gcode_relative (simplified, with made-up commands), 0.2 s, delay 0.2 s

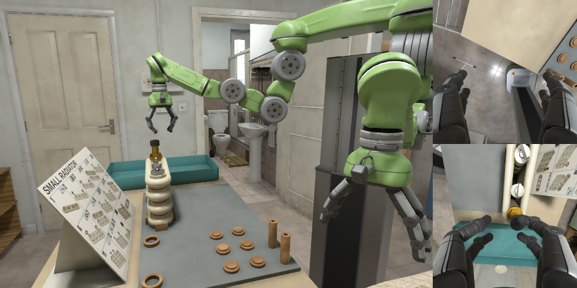R 445 -535 305, 0 0 -100, 95 -33 0, 44, tips 19 -30 146, 18 30 147, -18 30 146, -18 -30 147. L 460 251 211, 0 0 -100, 0 -100 0, 126, tips 18 74 147, 18 -74 147, -18 -74 147, -18 74 147. Base. Camera 925 391 458, -62 -75 -21, -77 64 -2

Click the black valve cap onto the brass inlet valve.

M2
